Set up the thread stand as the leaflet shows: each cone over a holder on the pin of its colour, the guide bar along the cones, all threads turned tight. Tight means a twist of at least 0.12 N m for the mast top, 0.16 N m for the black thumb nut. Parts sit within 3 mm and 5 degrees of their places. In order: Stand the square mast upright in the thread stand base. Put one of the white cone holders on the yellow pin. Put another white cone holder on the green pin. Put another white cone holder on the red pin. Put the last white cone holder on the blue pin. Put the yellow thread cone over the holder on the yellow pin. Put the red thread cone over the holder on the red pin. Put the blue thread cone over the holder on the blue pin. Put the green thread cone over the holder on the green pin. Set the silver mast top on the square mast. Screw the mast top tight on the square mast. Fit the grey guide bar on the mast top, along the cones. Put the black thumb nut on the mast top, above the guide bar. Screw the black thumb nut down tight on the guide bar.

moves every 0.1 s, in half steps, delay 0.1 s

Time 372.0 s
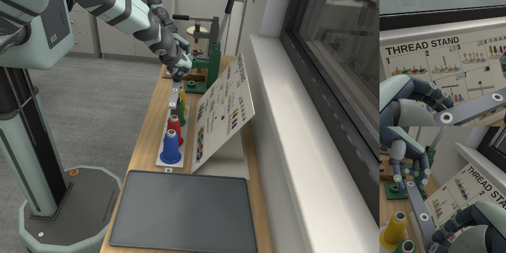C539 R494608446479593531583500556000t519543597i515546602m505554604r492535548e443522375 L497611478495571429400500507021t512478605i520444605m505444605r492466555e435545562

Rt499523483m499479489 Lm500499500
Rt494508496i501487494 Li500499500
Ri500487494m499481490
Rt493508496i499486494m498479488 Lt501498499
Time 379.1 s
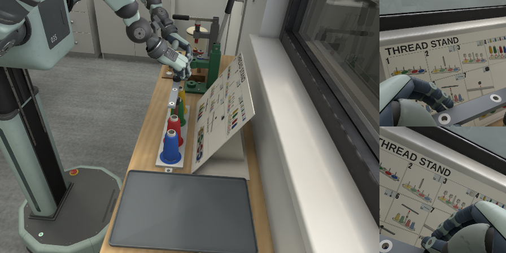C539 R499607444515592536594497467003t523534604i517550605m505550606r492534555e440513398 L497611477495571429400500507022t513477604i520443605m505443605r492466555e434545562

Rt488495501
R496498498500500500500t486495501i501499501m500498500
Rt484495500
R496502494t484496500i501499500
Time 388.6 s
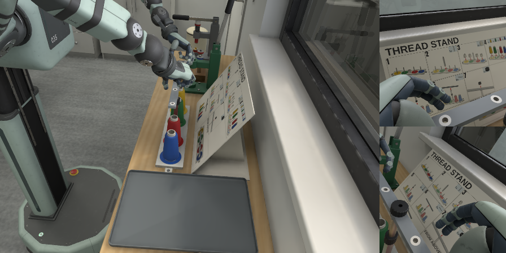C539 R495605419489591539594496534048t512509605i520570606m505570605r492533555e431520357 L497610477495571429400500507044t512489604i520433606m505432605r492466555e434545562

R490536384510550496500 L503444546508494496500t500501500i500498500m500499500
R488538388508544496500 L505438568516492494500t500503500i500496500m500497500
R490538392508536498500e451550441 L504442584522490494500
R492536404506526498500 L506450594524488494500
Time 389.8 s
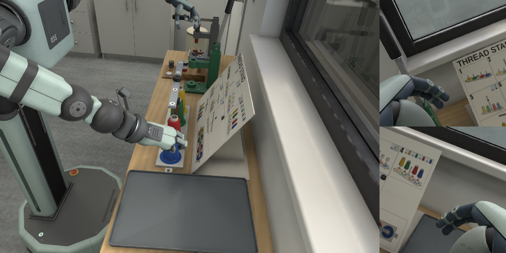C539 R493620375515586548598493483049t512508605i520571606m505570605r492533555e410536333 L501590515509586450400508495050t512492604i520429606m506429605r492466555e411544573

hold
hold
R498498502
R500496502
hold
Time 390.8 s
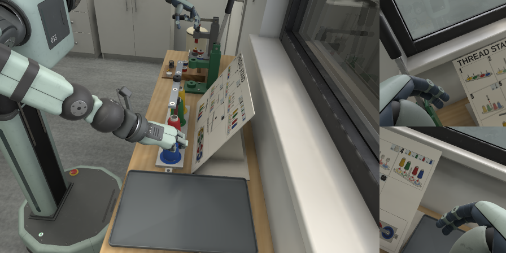C539 R493620375515587548598493483049t512508605i520571606m505570605r492533555e411536333 L501590515509586450400507495050t512492604i520429606m506429605r492466555e411544573

hold
L498498500
hold
hold
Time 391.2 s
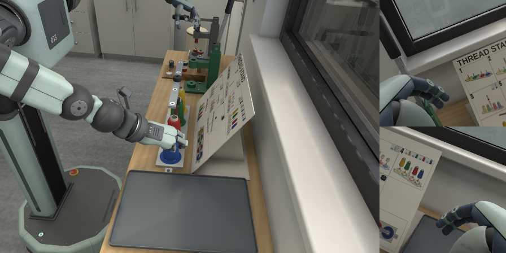C539 R493620375515586548598493483049t512508605i520571606m505570605r492533555e411536333 L501590515509586450400507495050t512492604i520429606m505429605r492466555e412544573

hold
hold
hold
hold
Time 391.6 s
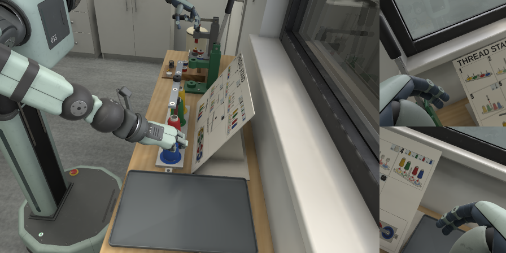C539 R493620375515586548598493483049t512508605i520571606m505570605r492533555e411536333 L501590515509586450400507495050t512492604i520429606m506429605r492466555e412544573

done
